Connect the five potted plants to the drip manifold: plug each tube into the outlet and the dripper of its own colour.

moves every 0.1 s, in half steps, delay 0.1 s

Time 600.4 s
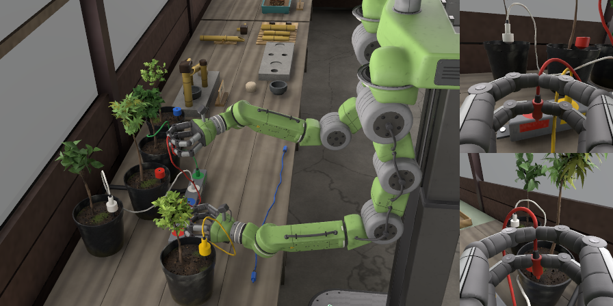C534 R442728597413506451450495587000t518494632i518506633m482511629r482489629e571738628 L455763556407499537537499593000t518508631i518497633m482491631r482513631e588747530

R455520472488510504500 L466502513498498500500
R476514487 L481500509
L494498503
hold
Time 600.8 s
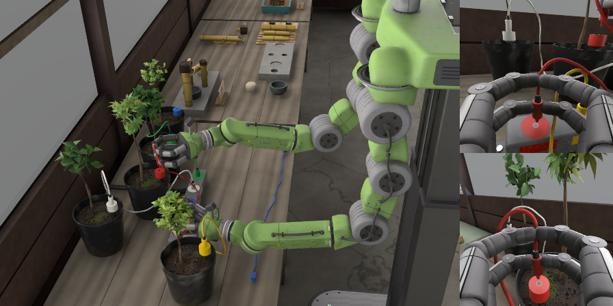C534 R434732593411500455455500589000t518494632i518506632m482511629r482489629e567738626 L449764558407500536536499593000t518508631i518497633m482491631r482513631e583748531

hold
hold
hold
L500500502
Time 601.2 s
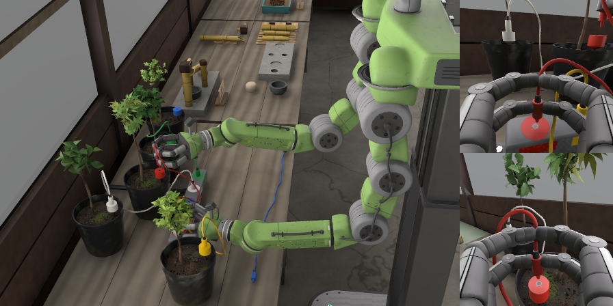C534 R434732593411500455455500589000t518494632i518505632m482511629r482489629e567738626 L449764558407500536536499593000t518508631i518497633m482491631r482513631e583748531

hold
hold
hold
hold
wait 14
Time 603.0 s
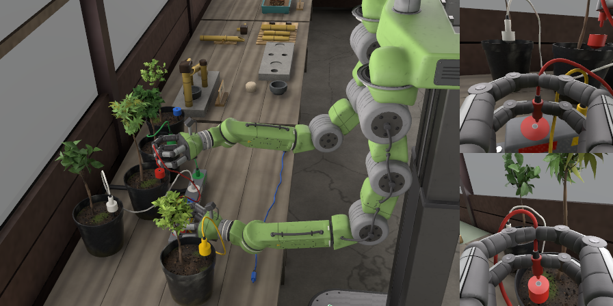C534 R434732593411500455455500589000t518494632i518505632m482511629r482489629e567738626 L449764558407500536536499593000t518508631i518497633m482491631r482513631e583748531

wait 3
R498504502494500499500 L506498497500500502500
R496510503489500496500 L509496493501502506500
R498512502491500495500 L507498495
R500508502 L504500497
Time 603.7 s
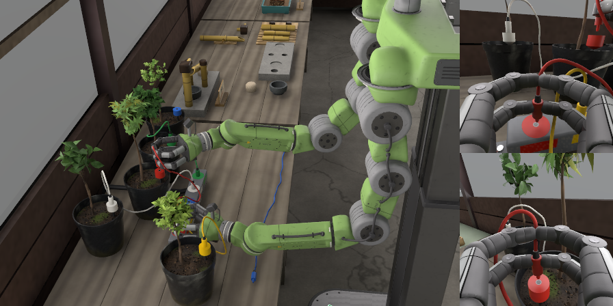C534 R433733593411500455455505589000t518494632i518505632m482511629r482489629e566738626 L450764557407498537537500593000t518508631i518497633m482491631r482513631e583748531

R502510502 L502506500
R502510502 L502512500
R502514500 L500514500
R502516500 L500514500
